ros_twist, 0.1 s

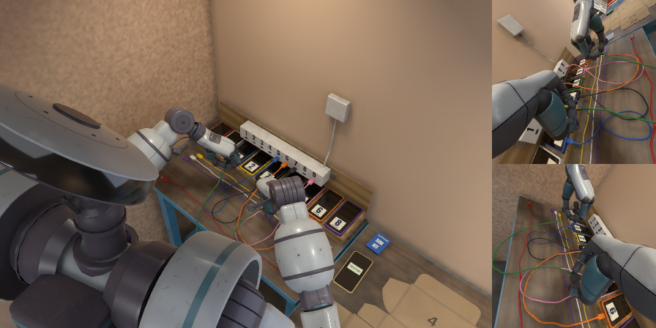R 566 -75 108, 2 1 -100, 80 60 2, 0, tips 26 44 134, 27 69 136, 9 56 80. L 673 119 123, 18 -10 -98, -25 96 -14, 0, tips 24 -47 133, 28 -66 135, 9 -54 89. Base. Camera -198 -361 1177, 62 29 -72, 41 -91 -1

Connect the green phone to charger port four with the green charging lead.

right_twist: {linear: {x: 0.068, y: 0.032, z: 0.002}, angular: {x: 0.06, y: -0.04, z: 0.71}}
right_gripper: {position: 0.000}
right_thumb: {thumb_x: 0.000, thumb_y: 0.000, thumb_z: 0.000}
right_index: {index_x: 0.000, index_y: 0.000, index_z: 0.000}
right_middle: {middle_x: 0.000, middle_y: 0.000, middle_z: 0.000}
left_twist: {linear: {x: 0.077, y: -0.101, z: 0.013}, angular: {x: 0.15, y: 0.05, z: -0.68}}
left_gripper: {position: 0.000}
left_thumb: {thumb_x: 0.000, thumb_y: 0.000, thumb_z: 0.000}
left_index: {index_x: 0.000, index_y: 0.000, index_z: 0.000}
left_middle: {middle_x: 0.000, middle_y: 0.000, middle_z: 0.000}
cmd_vel: {linear: {x: 0.000, y: 0.000}, angular: {z: 0.00}}
